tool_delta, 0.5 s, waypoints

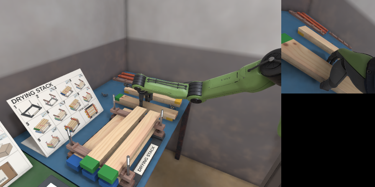R 39 568 868, 0 100 0, 47 0 88, 69, tips 15 5 124, 24 88 125, 6 89 125, -10 40 66. Base. Camera 609, 1 50 87, 100 -3 0

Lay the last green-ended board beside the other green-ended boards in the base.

R500499499500500500483t500508500i500490500m500490500r500500500 B500500500
